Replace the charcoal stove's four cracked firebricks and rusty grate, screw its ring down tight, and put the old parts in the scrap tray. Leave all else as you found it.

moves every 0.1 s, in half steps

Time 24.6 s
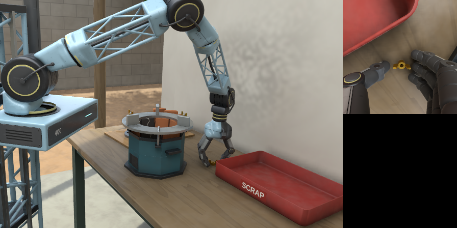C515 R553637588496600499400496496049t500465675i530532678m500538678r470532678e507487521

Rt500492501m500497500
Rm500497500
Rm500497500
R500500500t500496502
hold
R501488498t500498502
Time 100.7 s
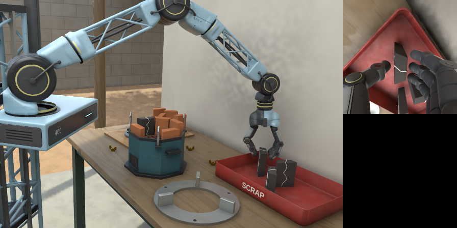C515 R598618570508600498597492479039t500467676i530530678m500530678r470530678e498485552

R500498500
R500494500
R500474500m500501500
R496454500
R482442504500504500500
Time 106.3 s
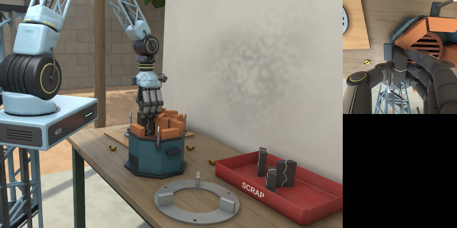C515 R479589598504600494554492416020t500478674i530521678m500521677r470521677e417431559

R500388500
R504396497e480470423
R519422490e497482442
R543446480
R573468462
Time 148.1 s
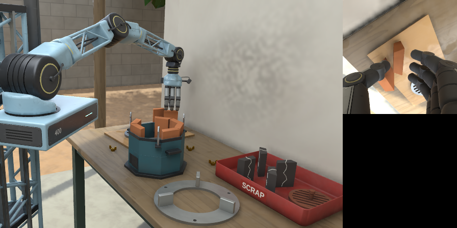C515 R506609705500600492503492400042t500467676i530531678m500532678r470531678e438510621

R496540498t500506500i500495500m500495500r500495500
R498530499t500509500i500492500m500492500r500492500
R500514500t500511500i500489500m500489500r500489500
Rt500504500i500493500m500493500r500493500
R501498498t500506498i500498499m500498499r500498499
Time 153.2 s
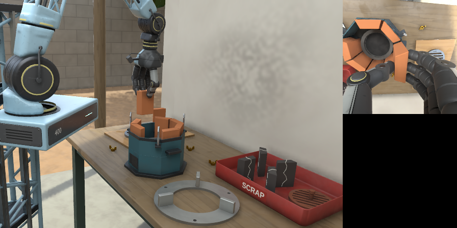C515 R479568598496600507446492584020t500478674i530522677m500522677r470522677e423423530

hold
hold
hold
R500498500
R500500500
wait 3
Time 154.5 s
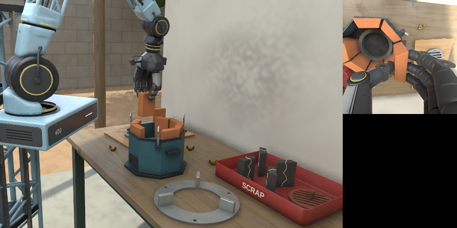C515 R480571597492599511447487584020t500478674i530522677m500522677r470522677e426423530

R500534500
R500546500
R498556499
R497556501504500502500
R497548501505500503500
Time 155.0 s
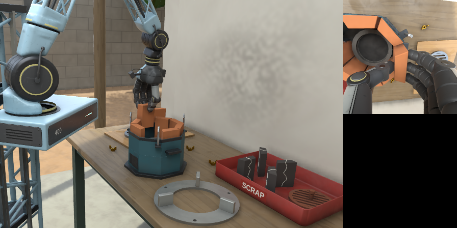C515 R480584597492599512447486583020t500478675i530521677m500521677r470521677e435427535

R500542500
R500540500502500501500
R500536500
R498530499
R498526499499500497500
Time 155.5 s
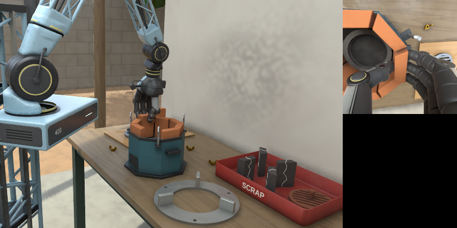C515 R480595597491599513447484583020t500478675i530521677m500521677r470521677e443431539

R498522499497500496500
R498512499
hold
hold
R500500500
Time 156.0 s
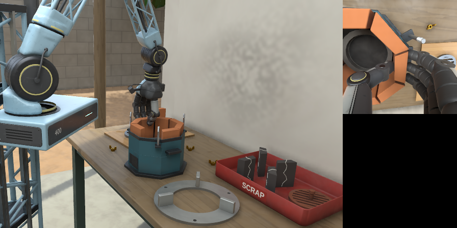C515 R480598597492599512447486583020t500478675i530521677m500521677r470521677e444432541

R500502500t500517494i500490497m500490497r500490497
Rt500506498i500496499m500497499r500496499
Rt500499500i500501500m500501500r500501500
hold
Rt500499500i500501500r500501500
Rt500499500m500501500
Rt500497500i500503500m500503500r500503500
Rt500496500i500504500m500504500r500504500
hold
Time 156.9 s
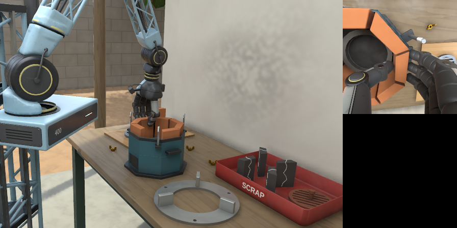C515 R480598597492599512447486583028t500474675i530526678m500526677r470526677e445433541

Rt500498500i500501500m500501500
hold
R500498500r500499500
hold
hold
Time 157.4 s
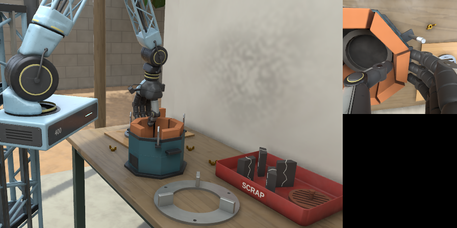C515 R480598597492599512447486583032t500472675i530527678m500527677r470527678e445432541

R500494500
R500472500
R499450502
R500444513e459482487
R503452536t500498500i500501500m500501500r500502500
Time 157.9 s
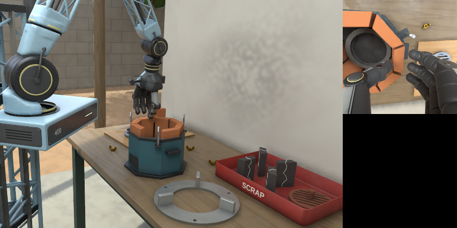C515 R480588599492599512447485583032t500472675i530527678m500527677r470527678e438429538

R508470573497502501500t500495500i500504500m500504500r500504500
R512490604r500504500
R513508623498502499500t500496501
R513518628499502497500r500502501
R511522627499502497500m500501501e523546588
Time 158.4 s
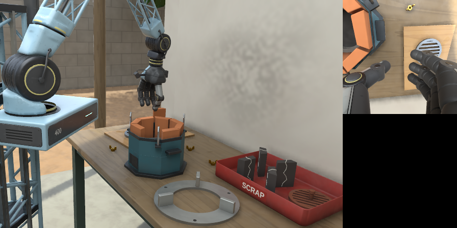C515 R483588628493599510448488585041t500467676i530531678m500531678r470531678e442435552

R512524629499504497500i500501500e519552590
R512526629e518556589
R513526628501502498500e515560586
R513524628501502498500
R512524629499504497500
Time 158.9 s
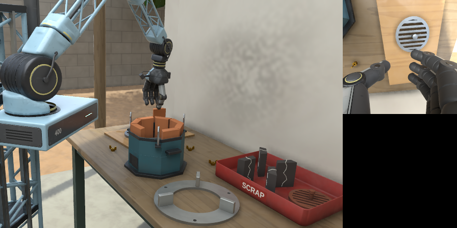C515 R486594662494599508450490586042t500466676i530531678m500532678r470532678e447451575

R513524628
R513526628501502498500
R514526628501502498500
R513526628501502498500e499594581
R512524620502502496500
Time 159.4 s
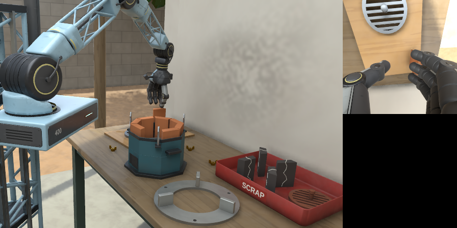C515 R489601696495600507452492587042t500466676i530531678m500532678r470532678e449474598

R512522611502504496500
R512518591
R508514568501502498500
R505506537
R502502513
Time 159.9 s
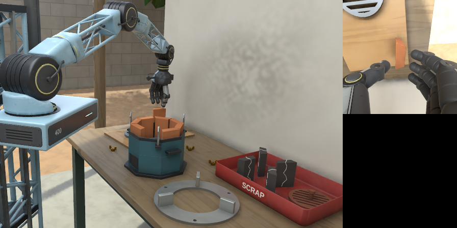C515 R491604714496600506453493588042t500466676i530531678m500532678r470532678e449495611

hold
hold
R494512499
R488526501
R487538500
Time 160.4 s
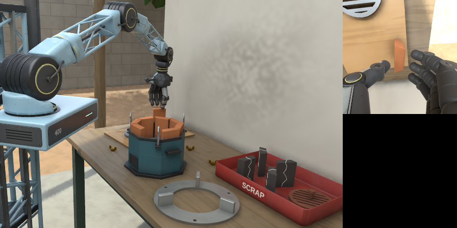C515 R490608714496600507453492588042t500466676i530531678m500532678r470532678e448496611

R491542500t500502500i500499501m500497500r500497500
R496536498t500506500i500496501m500494500r500494500
R500528500t500509500i500492501m500491500r500491500
R500514500t500511500i500489500m500489500r500489500
Rt500506500i500493500m500494500r500494500
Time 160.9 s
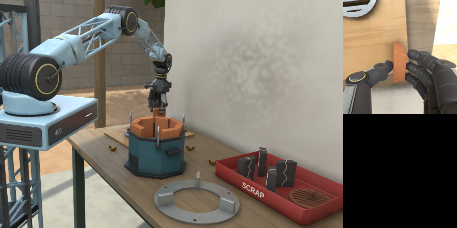C515 R489616714496600507453492588024t500475676i530523679m500522679r470522679e449499613

Rt500500499i500493500m500494500r500494500
Rt500506498i500497499m500496499r500497499
Rt500517494i500493497m500491497r500492497
Rt500527489i500489495m500488495r500488495
Rt500529487i500487495m500486494r500487495
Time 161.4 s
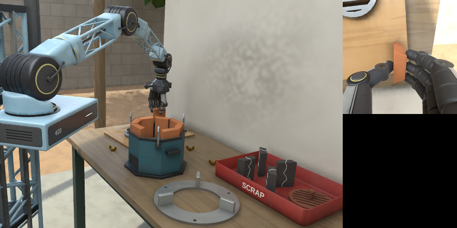C515 R489616714496600507453492588020t500477676i530520678m500520678r470519678e449499613

Ri500486495m500485494r500486494
hold
hold
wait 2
R501494498
hold
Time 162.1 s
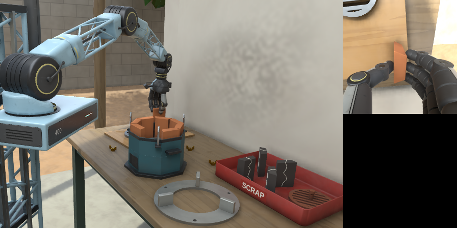C515 R489615714497600507453492588020t500477676i530520678m500520678r470519678e449499613

hold
hold
R499476497
R498454492
R499436468500504500500
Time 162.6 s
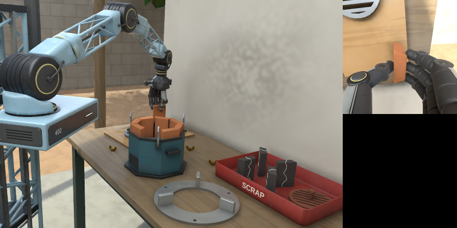C515 R489610713497600507454492588020t500477676i530520678m500520678r470519678e449496611

R499432438500508500500
R501434414500510500500
R498438399500512500500e484392437
R499444388499514502500e480396432
R497444384499516502500e481400426
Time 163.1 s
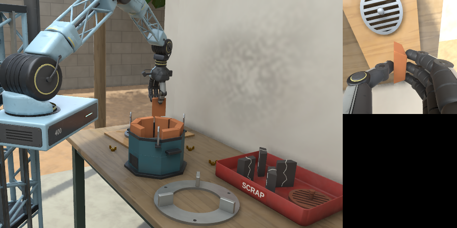C515 R489595688497600508463491593020t500477676i530520678m500520678r470519678e445469596

R500446379497516501500e483406422
R500446379497516501500e479414421
R498448378497516501500e475422420
R497450380499514502500e473428419
R498452378499514502500
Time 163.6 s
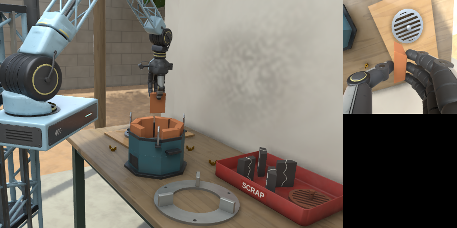C515 R488582657499600509477491597020t500477676i530520678m500520678r470519678e439447575

R500452379497516501500
R499454376497516501500
R498456378497516501500
R499458376497516501500
R499460376497516501500
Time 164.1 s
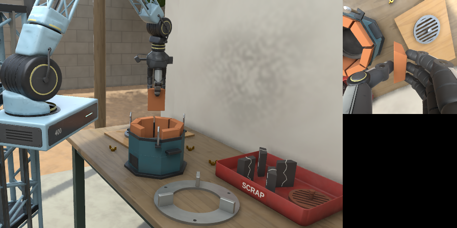C515 R488571625500600509491491599020t500477676i530520678m500520678r470519678e430431552

R500466375499516502500
R499472372499518502500
R499480372497518501500
R499486372497516501500
R499492372497516501500
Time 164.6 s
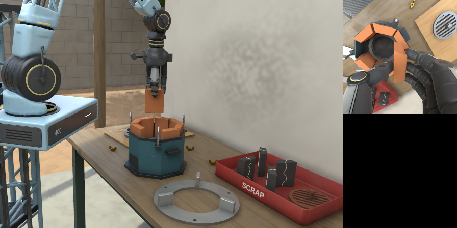C515 R487566591501600509506491599020t500477676i530520678m500520678r470519678e420423531

R500496370497516501500
R498502374497516501500
R500508379499516502500
R501512402499514502500
R500512429497510501500i500487495m500484493r500486495
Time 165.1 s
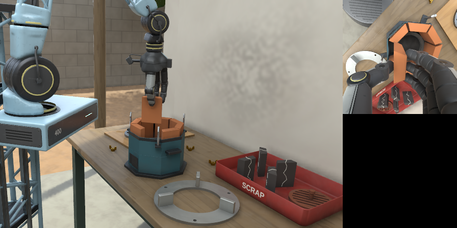C515 R487568561501600509520491598020t500477676i530520678m500520678r470519678e412420517

R501506464
R500500487
hold
hold
hold
hold
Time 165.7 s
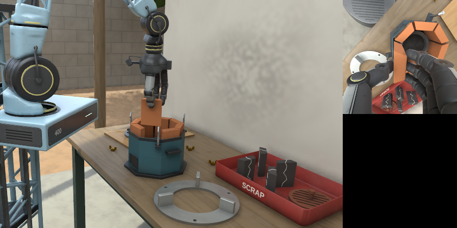C515 R487568558501600508521492598020t500477676i530520678m500520678r470519678e411419516

R502500501
R502502501
hold
hold
hold
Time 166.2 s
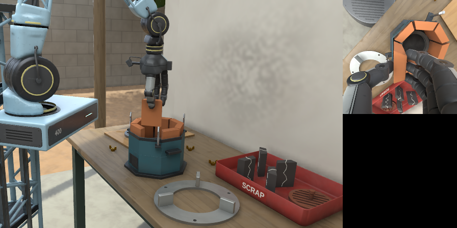C515 R487569558501600508521492598020t500477676i530520678m500520678r470519678e412420517

R501510498503502499500
R502524496
R502532496502502501500
R500536500e527506526
R497546501498500499500e533508536
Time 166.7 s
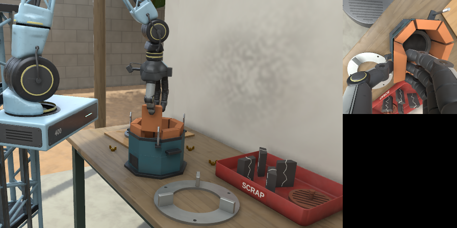C515 R488576558501600509522491597020t500477676i530520678m500520678r470519678e417420520

R499556502496500500500e543512542
R500556504491500500500
R499550506487500500500
R496542507487500500500
R497540505489500499500
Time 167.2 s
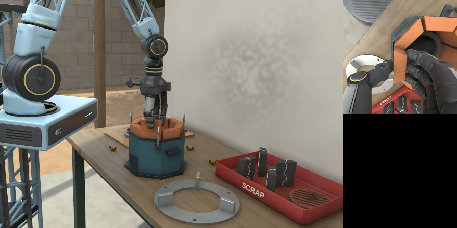C515 R487590559501600500522499598020t500477676i530520678m500520678r470519678e428425533

R501536503
R499532502
R498526499503500499500
R498520499504500500500
R498510499
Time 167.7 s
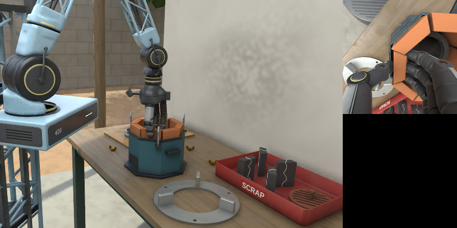C515 R488598560502600499522500598020t500477675i530520678m500520678r470519678e434428538

hold
hold
R497506501t500514495i500494498m500492497r500493498
Rt500500501i500499500m500499500r500499500
Rt500499500i500501500m500501500r500501500
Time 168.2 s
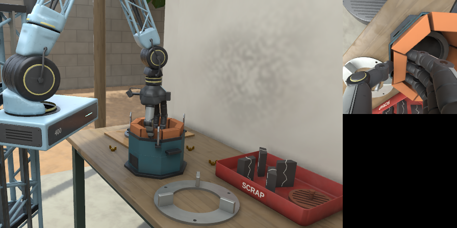C515 R488598560502600500522500598022t500475676i530520678m500521678r470520678e435428538

hold
Rt500500499i500501500m500501500r500501500
Rt500500499i500501500m500501500
R498500499t500496500i500505500m500505500r500505500
Rt500494500i500507500m500506500r500508500
Rt500493500
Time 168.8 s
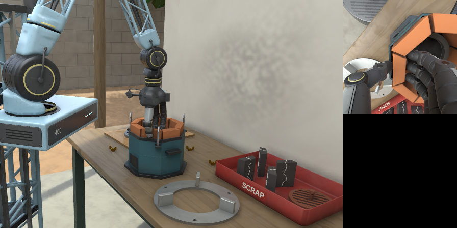C515 R487599560502600500522500598030t500471676i530525678m500525678r470525678e435428538

Rm500503500r500503500
Rt500497500
hold
Rt500501500
hold
Rt500502500
R500498500
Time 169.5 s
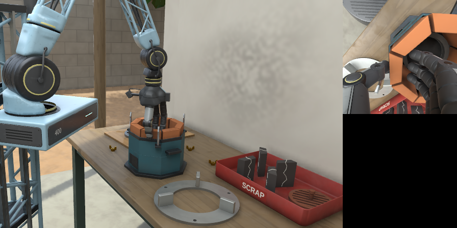C515 R487599560502600500522500598038t500467676i530528678m500528678r470529678e435428538

R500484500
R500460500
R499442506t500501500
R501440519501502498500
R504452548500504500500t500501500
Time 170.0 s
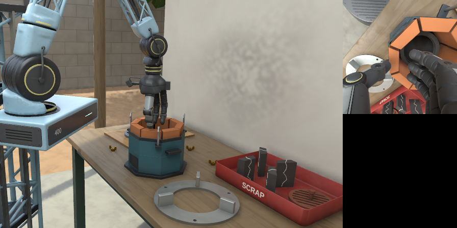C515 R487587562503600500523499597036t500468676i530528678m500528678r470529678e427424532

R504468584502506501500
R502484613502508501500
R499494627503508499500e504516559
R495502631503508499500
R492508632504510500500
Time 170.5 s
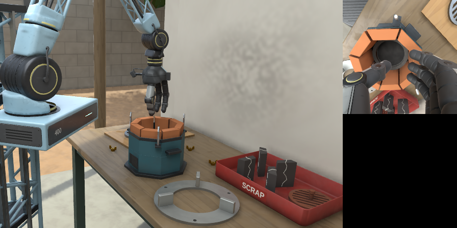C515 R487584593503600501530498595036t500469676i530528678m500528678r470529678e426427544

R489516629504512500500
R486524627504510500500
R481534624505510498500
R480546621505510498500e504542584
R475554616505510498500e502548588
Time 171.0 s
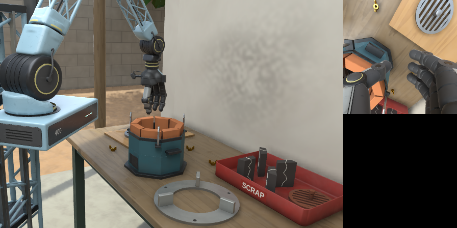C515 R483593626503600504539496592036t500469676i530528678m500528678r470529678e429436564

R472560614504510500500e501552587
R468562610504510500500
R465564606505510498500
R462566604505510498500
R460566599505510498500
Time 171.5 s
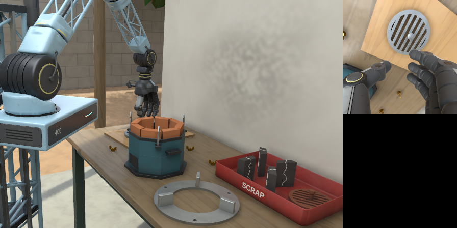C515 R473609655503600506548493588036t500469676i530528678m500528678r470529678e428452587

R464558583505508498500
R471544562
R483526536503504499500
R494512515503502499500
R499502502
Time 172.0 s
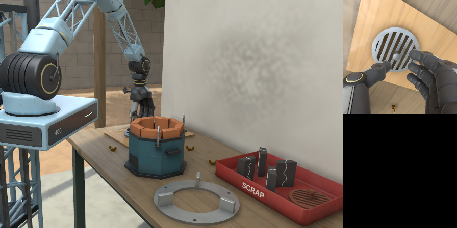C515 R468618667504600507551491586036t500469676i530528678m500528678r470529678e425461598

hold
hold
hold
R490514497
R482530495
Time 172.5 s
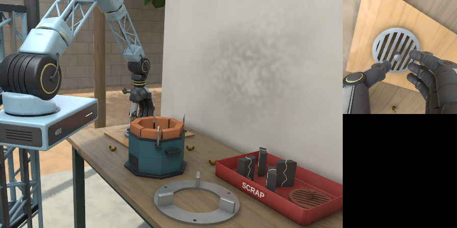C515 R467620666504600508551491586036t500469676i530528678m500528678r470529678e425461598

R482548495
R489552496t500502500i500499500m500498500r500498500
R495546497t500505500i500495500m500495500r500494500
R498534499m500495500
R501516498t500505500i500496500m500496500
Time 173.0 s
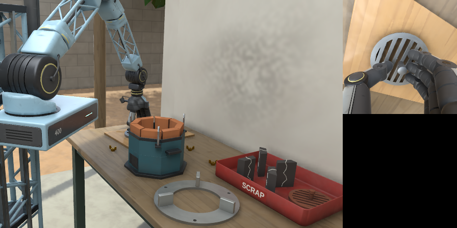C515 R465630666504600507551491586027t500473675i530524678m500524678r470524678e426468603

Rt500506498i500497499m500497499r500496499
R500504500t500513496i500494498m500493498r500493498
Rt500518493i500490497m500489496r500490496
Rt500522491i500488497m500487496r500488496
Rt500517492i500493497m500489496r500493497
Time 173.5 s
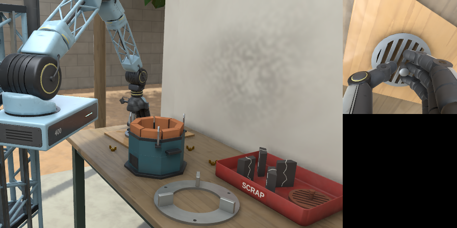C515 R465631666504600508551491586011t500487671i530513675m500521677r470512674e427468603

Rt500518491i500495498m500486495r500495498
Rt500510496i500499500m500488496r500499500
Rt500507498m500488497r500499501
Rt500502500i500503502m500490498r500503502
Rt500502500
Ri500501502r500501502
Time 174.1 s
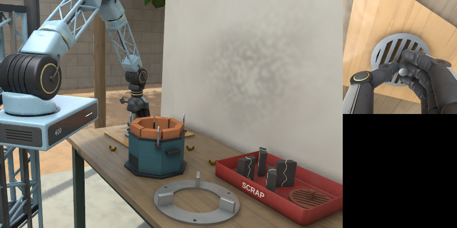C515 R465631666505600508551491586011t500487672i530512675m500521678r470511675e427468603

R499498497t500504499i500500501r500500501
hold
R499498497t500505499i500499500r500499500
Rm500490498
Rt500506498m500489497
Ri500498500r500498500
R498488499t500507498m500489497
R498468499e485482490
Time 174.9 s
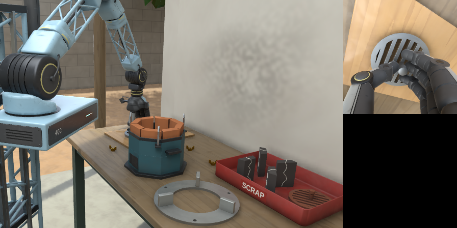C515 R464630666504600508551491586011t500486674i530511676m500520679r470510676e426468603

R503440490t500509496i500498499m500488496r500498499
R509414471t500511495i500497499m500486495r500497499
R517396448t500514493i500496498m500484494r500496498
R520396429500502500500t500516492i500495498m500483493r500495498
R523402417t500518491i500495498m500481493r500495498
